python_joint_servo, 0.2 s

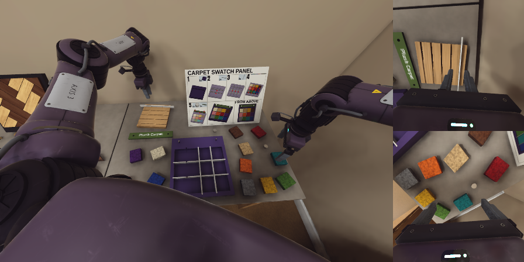R joints 116 37 -127 100 -66 16 -118, 500 -201 944, 0 0 -100, 100 -4 0, 110. L joints 100 39 -131 35 -76 33 15, 586 510 938, -1 0 -100, 95 31 -1, 26. Torso joints 733. Base. Head 22 55. Camera 125 29 1434, 53 21 -82, 37 -93 0
right.servo_j([2.018, 0.643, -2.212, 1.746, -1.150, 0.281, -2.054])
right.gripper.move(0.110)
left.servo_j([1.747, 0.680, -2.290, 0.613, -1.320, 0.575, 0.267])
left.gripper.move(0.026)
torso.move(0.733)
base.move(0.000, 0.000, 0.000)
head.move(0.380, 0.952)

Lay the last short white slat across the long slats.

right.servo_j([2.019, 0.644, -2.211, 1.749, -1.150, 0.280, -2.052])
left.servo_j([1.691, 0.617, -2.335, 0.475, -1.307, 0.655, 0.244])
